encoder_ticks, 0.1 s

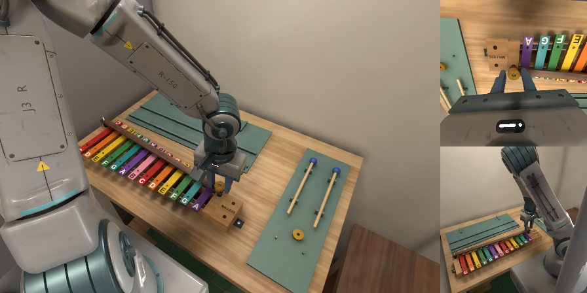R joints -56 31 -70 140 50 40 119, 371 -25 908, -1 0 -100, -13 99 0, 33. Torso joints 518. Camera 67 -213 1436, 58 36 -73, 53 -85 1
1413,2405,1251,3646,2617,2501,3397,33,518

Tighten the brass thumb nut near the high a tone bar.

1416,2401,1256,3646,2611,2497,3379,39,518
